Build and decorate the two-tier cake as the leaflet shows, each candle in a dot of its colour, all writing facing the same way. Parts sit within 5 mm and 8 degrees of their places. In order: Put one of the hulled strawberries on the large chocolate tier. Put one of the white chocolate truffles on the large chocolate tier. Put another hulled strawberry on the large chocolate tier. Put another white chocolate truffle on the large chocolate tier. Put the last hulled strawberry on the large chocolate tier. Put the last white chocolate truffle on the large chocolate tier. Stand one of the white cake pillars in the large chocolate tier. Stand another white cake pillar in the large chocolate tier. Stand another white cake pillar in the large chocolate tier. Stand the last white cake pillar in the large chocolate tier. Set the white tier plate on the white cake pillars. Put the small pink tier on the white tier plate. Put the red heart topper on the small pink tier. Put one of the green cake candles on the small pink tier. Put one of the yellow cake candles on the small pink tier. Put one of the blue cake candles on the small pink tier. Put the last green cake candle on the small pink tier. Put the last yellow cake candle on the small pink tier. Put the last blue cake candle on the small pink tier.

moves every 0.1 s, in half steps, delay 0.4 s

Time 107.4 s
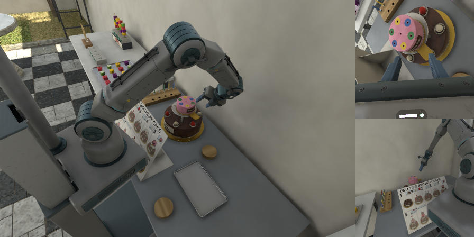C544 R539654438460582541589545498054e503552377

R485550506480448468500
R485556506482452475500e480508554
R487550502487464481500e485512545
R490536502492478488500e494510529
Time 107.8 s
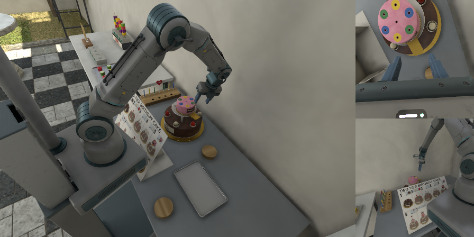C544 R538655439481597518596513526054e493545386

R496518499
hold
R500500500500500500500
hold
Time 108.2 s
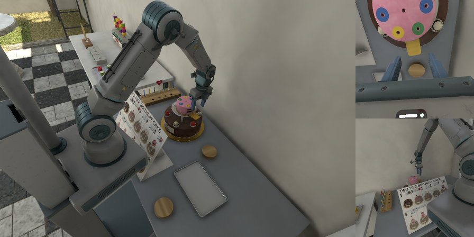C544 R535666441498600502583501556054e489546397

R500504500
R500520497
R500536497500498500500
R498548499
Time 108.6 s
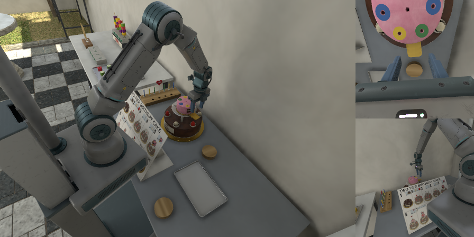C544 R534669441500600500581500559054e489547398

R498552499500498500500
R500548500
R500538500
R500530500
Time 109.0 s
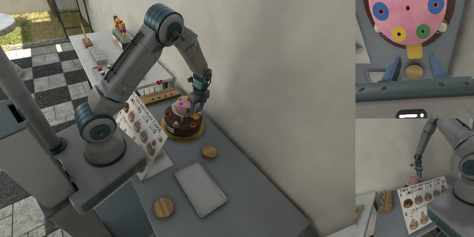C544 R534673440500600500580500560054e490549399

R500522500500500500497
hold
R500502500
R498500499500500500497
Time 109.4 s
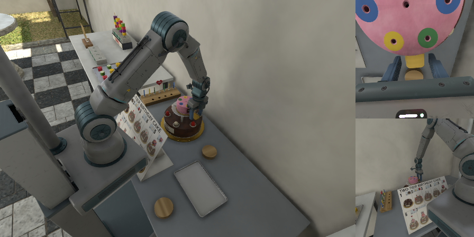C544 R534683440500600500580500561054e494554402

hold
R500500500500500500497
hold
R500498500500500500497
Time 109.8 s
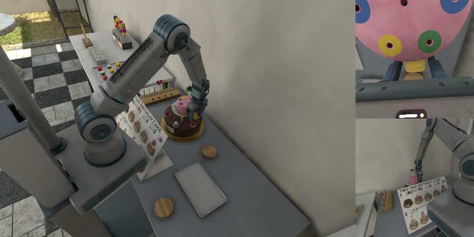C544 R534686440500600500580500561051e496556403

hold
R500500500500500500497
hold
R500500500500500500497
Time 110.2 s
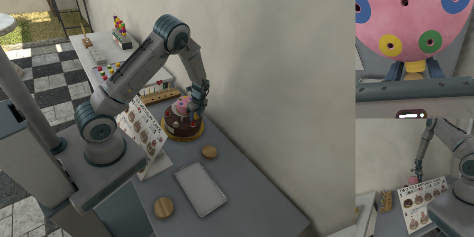C544 R534686440500600500580500561045e496556403

hold
R500500500500500500497
hold
hold
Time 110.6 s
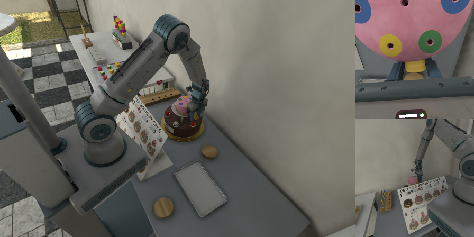C544 R534686440500600500580500561039e496556403

R498500499500504500500
R492500494500512500497
R483500489500526500500
R470500485500540500500
R460500485500552500500
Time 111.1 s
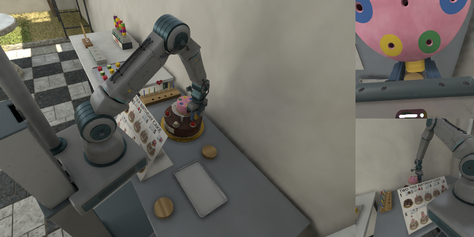C544 R534686440500600500580500560036e496556403

R456500487500556500500
R454500493500558500497
R454500498500558500500
R455500501499556502500
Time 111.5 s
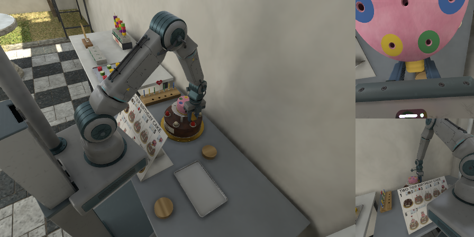C544 R529686438500600500592500540035e493554404

R454500505499554502500
R455500509500556500500
R456500515500556500497
R458500519500554500500
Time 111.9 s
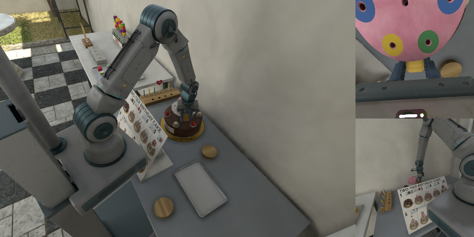C544 R519686437500600500600500497034e485551409

R461500522500554500500
R462500526500554500500
R467500530502554501500
R471500531502550501500
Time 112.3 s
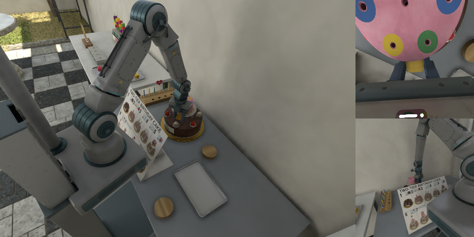C544 R511686439500600500592500461033e477549414

R481500523500538500500
R487500515500522500500
R494500508500510500500
hold
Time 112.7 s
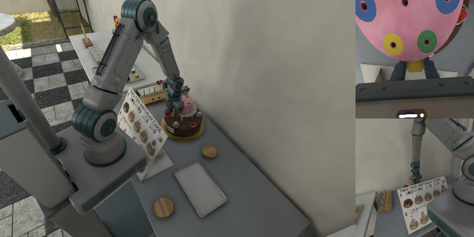C544 R502686445500600500565500424032e469549420

hold
R504500501
R506500502499498502500
hold
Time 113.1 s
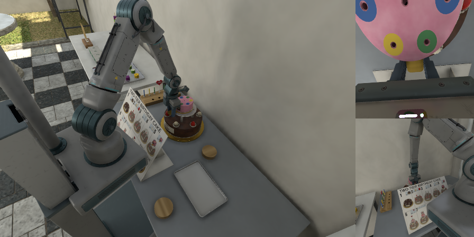C544 R500686448500600500552500415032e464549423

R503500500500498500500
hold
hold
R500500500500500500520
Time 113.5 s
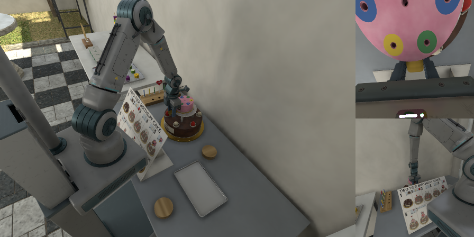C544 R500686449500600500553500415032e465550424

hold
hold
hold
R500496500
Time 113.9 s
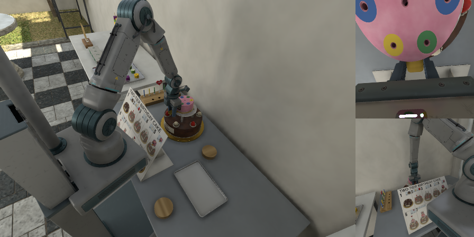C544 R500686449500600500554500416036e465550424

R500478500
R496458502
R476438519501502498500
R455432541e427466488
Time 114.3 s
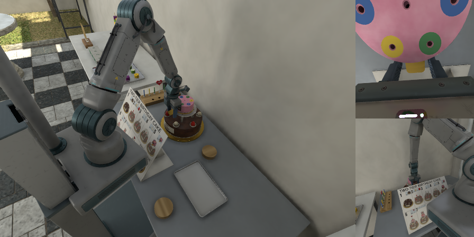C544 R500686449500600500554500416052e465550424

R435446568500502497500e418482507
R427468590500502494497
R429488605500504494500
R434500612501504493500
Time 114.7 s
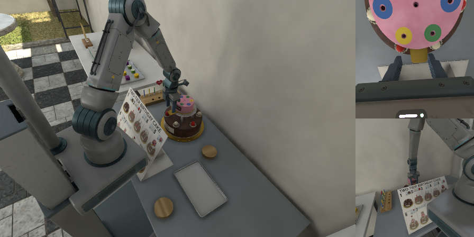C544 R497675451500600500553500415052e459545420

R448508618502504494497
R456512623504502495500
R470518626504502495497
R478520628505502494500
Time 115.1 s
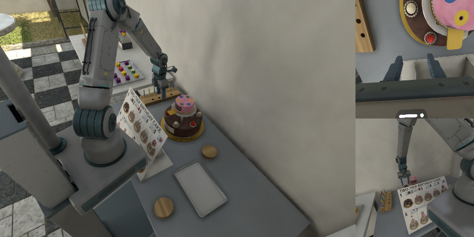C544 R482669472504600500551498414049e443544424

R490522630507502495497
R501524629507504495500
R515528625507504495497
R523530616508502496500
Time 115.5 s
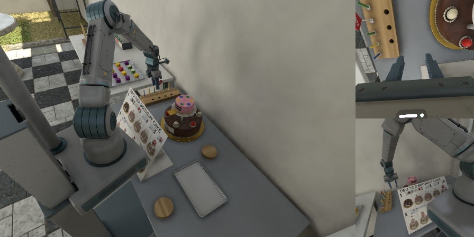C544 R473672498509600501549497413043e434556436

R524526586507502498497
R520520554
R512510526503500500497
R506504508
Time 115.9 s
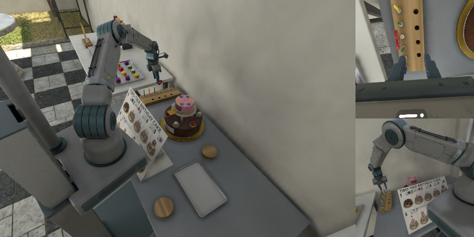C544 R474678526512599505547498412037e434577449

R503500500500500500497
hold
R503500500500500500497
hold
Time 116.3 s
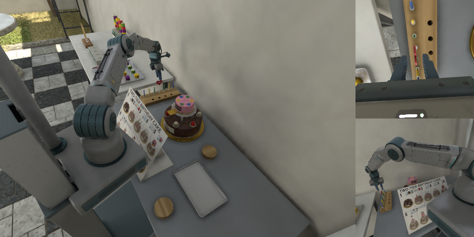C544 R477682536513599507546500411031e440592454

hold
R500516500
R501536498501500498500
R501546498
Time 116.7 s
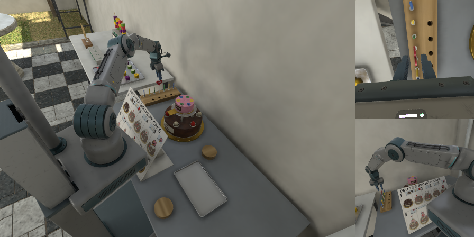C544 R477682536513599506546500411025e440593454

R500542500
R500532500
R500522500502500501496
R500510500
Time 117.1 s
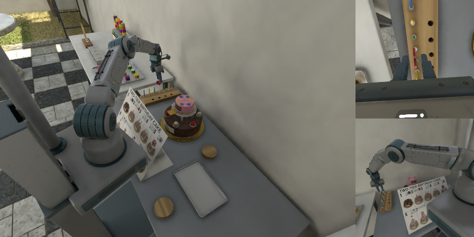C544 R477687536514599507546500411025e440594455

R501504498500500500496
hold
R500500500500498500496
hold
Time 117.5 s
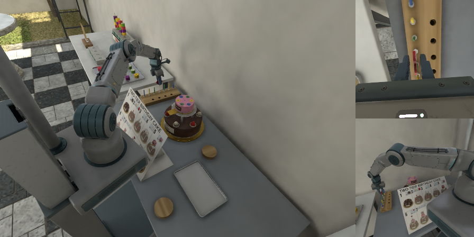C544 R477693536513599508546501411021e440599456

R501500498500500500497
hold
R500498500500500500497
hold
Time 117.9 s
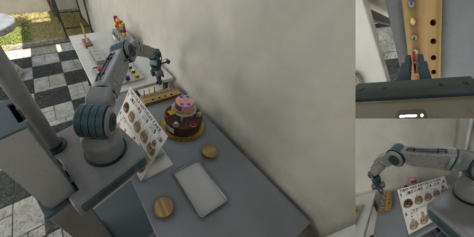C544 R477693536513599508547501412013e441599456

R500496500500500500497
R498480499
R501460496
R511440481500490500505
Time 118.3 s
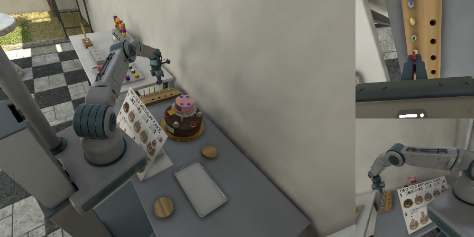C544 R477693536513599508547501412004e441599456

R522430461500478500500e495416478
R534424437500464500500e508392462
R543424421497450500500e525384448
R547424414497444500500
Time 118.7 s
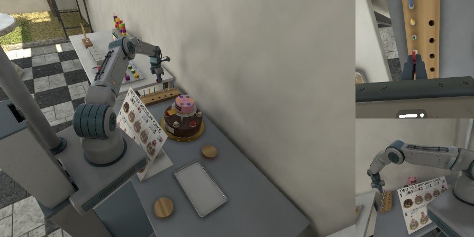C544 R477687535513599508548500412003e440596455

R548428412500444500500
R549430411500444500500
R550432409497442500500
R550436409497442500500
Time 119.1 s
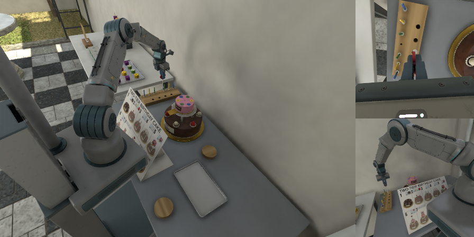C544 R485671521510599511572500431004e442573447

R550438409498442499500
R552438408498442499500
R552440405499442502500
R554448402499438502500
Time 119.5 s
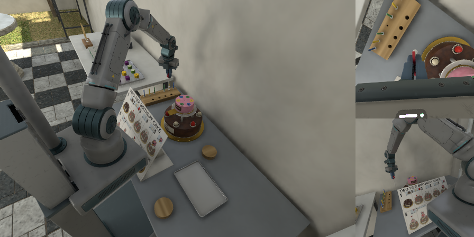C544 R495658504506599515592500462004e453553431

R554454402498436499500
R552470408498438499500
R546490418500444500500e524490460
R531514445499464502500e518500481
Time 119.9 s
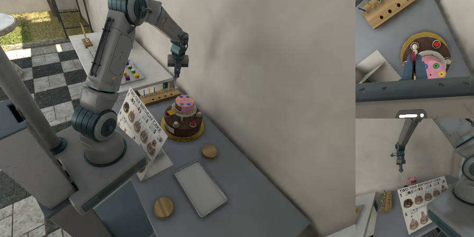C544 R506644484499599516600500504004e462540413

R515528473
R506522492498498499500
hold
hold
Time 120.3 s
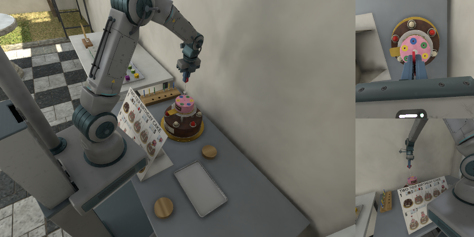C544 R518638462492599514586500551004e468535400

hold
R499502502
R496504502
R493508502
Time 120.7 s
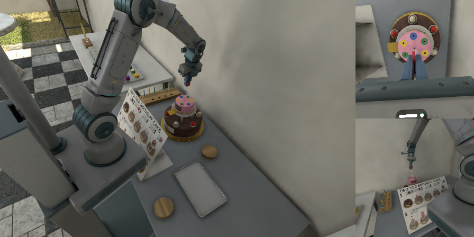C544 R519641460492599513585500553004e470536400

R495510503
R499510502
R500510500
R500510500
R500512500
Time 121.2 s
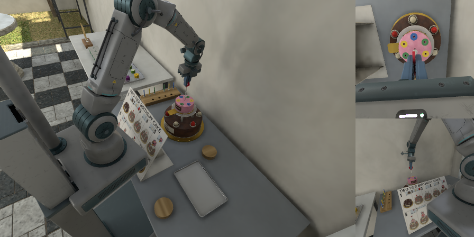C544 R518642460492599513585500553004e470536400

R500512500
R500510500
R500510500
R500510500
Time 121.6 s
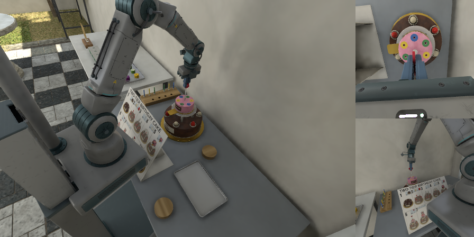C544 R518645461492599513585500553004e471537401

R500508500
hold
hold
R500500500500500500514
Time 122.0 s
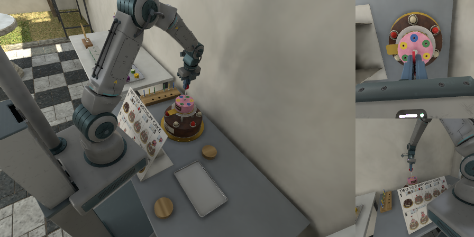C544 R518647461492599513585500553004e472538402

hold
hold
hold
R501498498
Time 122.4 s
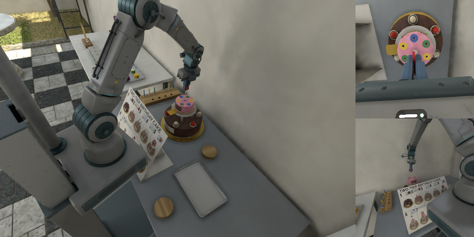C544 R518648461492599513585500553004e472538402

R501484498
R500464500
R490448512
R477442530
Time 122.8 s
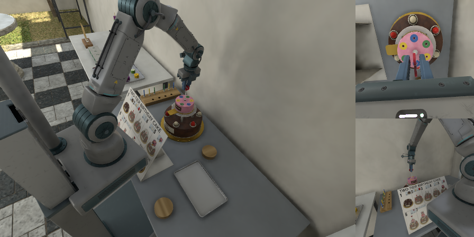C544 R518648461492599513585500553018e472538402

R459474557497502497500
R443514580495502496500
R433546592494504498500
R434558591496504499503
